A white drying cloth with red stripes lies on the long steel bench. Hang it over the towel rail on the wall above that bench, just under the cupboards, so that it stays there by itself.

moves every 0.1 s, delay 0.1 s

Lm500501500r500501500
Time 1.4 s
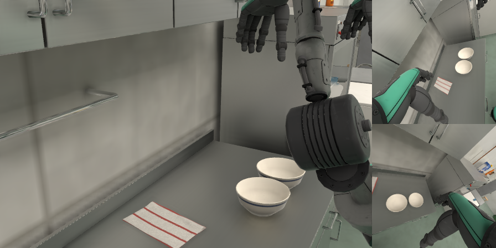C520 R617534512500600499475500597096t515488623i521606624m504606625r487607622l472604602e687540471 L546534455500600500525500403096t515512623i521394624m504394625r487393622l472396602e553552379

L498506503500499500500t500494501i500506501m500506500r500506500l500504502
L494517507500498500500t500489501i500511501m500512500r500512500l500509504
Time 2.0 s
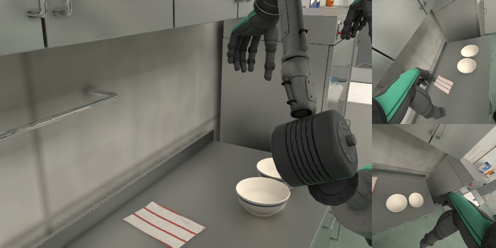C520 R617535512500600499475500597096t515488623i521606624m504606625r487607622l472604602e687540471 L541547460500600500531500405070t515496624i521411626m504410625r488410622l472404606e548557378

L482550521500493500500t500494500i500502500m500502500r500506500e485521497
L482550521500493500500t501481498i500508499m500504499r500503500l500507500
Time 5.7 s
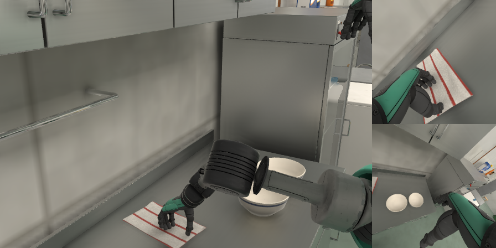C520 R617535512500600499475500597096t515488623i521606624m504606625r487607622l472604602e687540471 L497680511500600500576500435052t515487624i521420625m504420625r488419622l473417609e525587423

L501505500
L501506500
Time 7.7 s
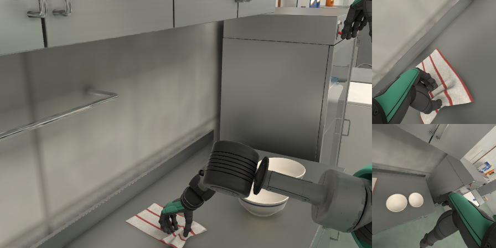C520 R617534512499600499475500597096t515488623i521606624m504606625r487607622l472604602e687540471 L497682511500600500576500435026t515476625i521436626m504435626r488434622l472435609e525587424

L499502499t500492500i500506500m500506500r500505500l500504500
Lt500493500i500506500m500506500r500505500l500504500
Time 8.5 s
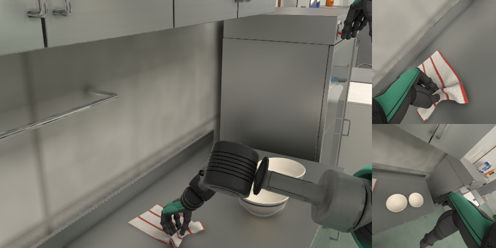C520 R617534512499600499475500597096t515488623i521606624m504606625r487607622l472604602e687540471 L497682511500600501576500435002t514464625i521448626m504446626r488446622l472445609e525587423

Lm500507499r500505500l500505500
Lt502481494i499509497m500505497
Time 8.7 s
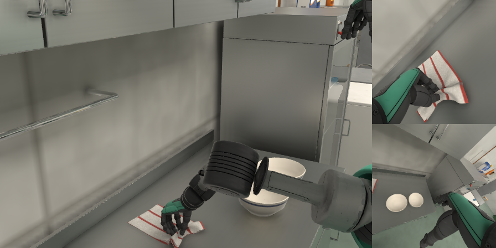C520 R617534512499600499475500597096t515488623i521606624m504606625r487607622l472604602e687540471 L497681511500600501576501435002t514465626i521449626m504448627r488450622l472447609e525587423

L500503499t504466486i498515493m501507495
Lt506454477i497522489m501510493
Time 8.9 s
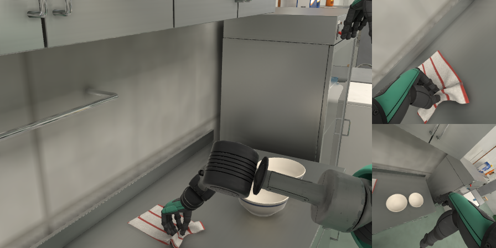C520 R617535512499600499475500597096t515488623i521606624m504606625r487607622l472604602e687540471 L497682511500600501576501435001t514466625i521451625m504450626r488453622l472450609e525587424

hold
L499502499
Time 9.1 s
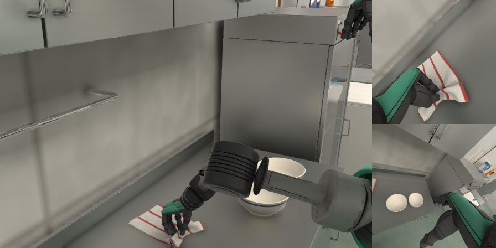C520 R617534512499600499475500597096t515488623i521606624m504606625r487607622l472604602e687540471 L497682511500600501576501435000t515463625i522450626m503448626r488453622l472451609e525587423

hold
Lt506457477i497524488m503511494
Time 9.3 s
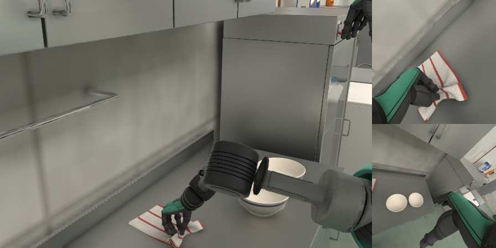C520 R617534512499600499475500597096t515488623i521606624m504606625r487607622l472604602e687540471 L497682511500600501576500435000t515462625i522449626m502449625r488453622l472451609e525587423

hold
hold
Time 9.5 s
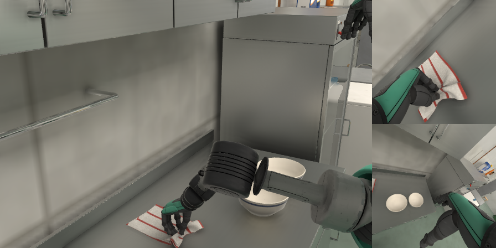C520 R617534512499600499475500597096t515488623i521606624m504606625r487607622l472604602e687540471 L497682511500600501576501435000t515461625i521448626m502449625r488453622l472451609e525587423

L500488500501499502500
L501475499503499505500
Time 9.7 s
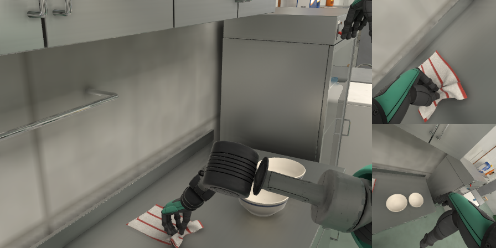C520 R617534512499600499475500597096t515488623i521606624m504606625r487607622l472604602e687540471 L497681511500600501576501435000t515461625i521448626m502449625r488453622l472451609e525587423

L500460499506499508500
L500452496507498509500
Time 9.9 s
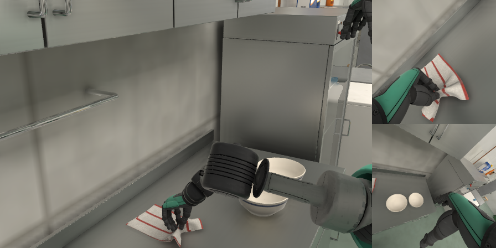C520 R616535513500600499475501597096t515488623i521606624m504606625r487607622l472604602e687540471 L497675511495600503577506436000t515461625i521448626m502450625r488453622l472451609e524587420

L499445494507498510500
L498445492507498510500
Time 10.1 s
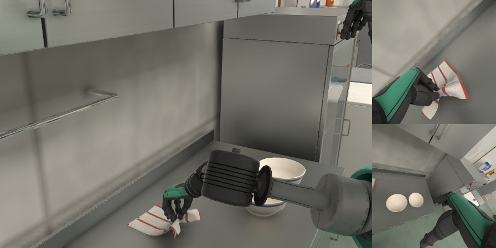C520 R617534512500600499475501597096t515488623i521606624m504606625r487607622l472604602e686540471 L496665510489599509577514438000t515460625i521448626m502450625r488453622l472451609e524587413

L497458493505499508500t506459477e499512473
L497472495504499506500e499514482
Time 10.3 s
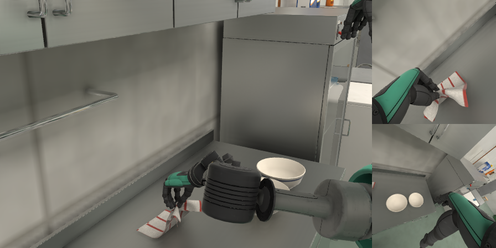C520 R617534512499600499475500597096t515488623i521606624m504606625r487607622l472604602e687540471 L496654508482597513576523439000t515460625i521448626m502449625r488453622l472451609e523589405

L497481495502499505500e498526485
L497480495503499504500e498559484
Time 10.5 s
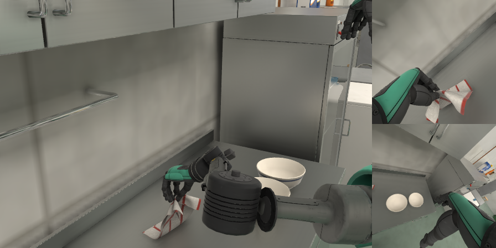C520 R617534512499600499475500597096t515488623i521606624m504606625r487607622l472604602e686540470 L495648507477596516576528441000t514460625i521447626m502449625r488453622l472451609e523595400

L498481495502500504500e502574491
L498480495503499504500e505557496
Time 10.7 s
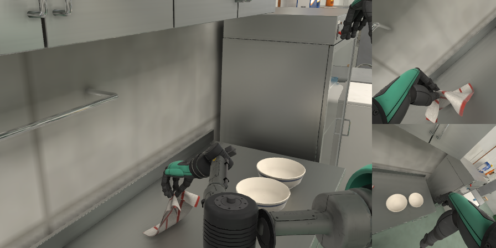C520 R617535512500600499475500597096t515488623i521606624m504606625r487607622l472604602e686540471 L494645507476596517575530441000t514460625i521447626m502449625r488453622l472451609e522602398

L496469491504499507500e507539495
L492456484506498509500e508530491
